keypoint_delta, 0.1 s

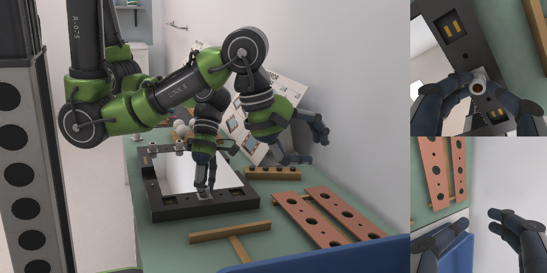R 214 260 606, 80 57 16, 51 -80 30, 27, tips 0 -23 145, 12 22 147, -12 22 146. L 10 444 760, 3 100 3, -27 3 -96, 16, tips 0 18 145, 12 -15 147, -12 -15 146. Base. Camera 505, 1 37 93, 100 -3 0

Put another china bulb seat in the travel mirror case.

R500500500t500500500i500500500m500500500 L500503500504499514496500486t500487495i500514494m500513495 B500500500
